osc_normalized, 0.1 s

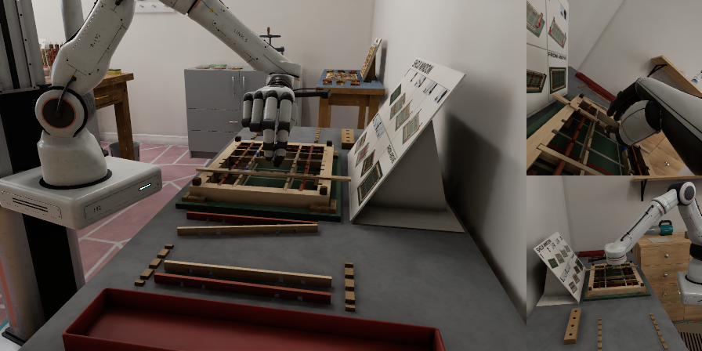R 582 94 67, 17 -55 -82, 23 -79 57, 20, tips 21 46 176, 34 87 178, 9 87 178, -14 57 94, -30 55 85. Camera 929 -645 314, -43 84 -34, 89 46 0

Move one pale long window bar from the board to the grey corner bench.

[-0.003, -0.007, -0.014, -0.001, 0.001, 0.007, 0.71, 0.000, 0.000, 0.000, 0.000, 0.000, 0.000, 0.000, 0.000, 0.000, 0.000, 0.000, 0.000, 0.000, 0.000, 0.000]
